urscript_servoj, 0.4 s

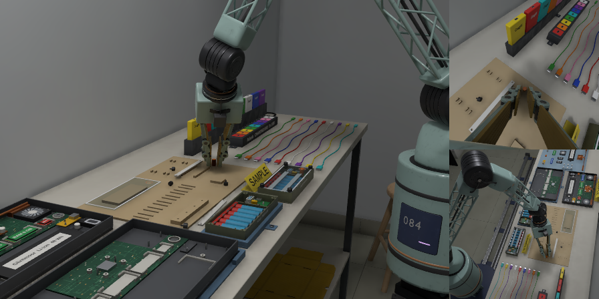R joints 29 34 120 -49 39 136, 509 -444 857, -25 -40 -88, -84 54 0, 19. Torso joints 15. Base. Camera 1403 696 1299, -61 -74 -28, -78 63 2
servoj([0.5018, 0.5889, 2.1017, -0.8496, 0.6762, 2.3721])
rq_move(228)
set_torso([0.015])
set_base([0.000, 0.000, 0.0000])

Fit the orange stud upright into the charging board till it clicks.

servoj([0.5518, 0.5674, 2.0471, -0.6445, 0.7013, 2.4371])
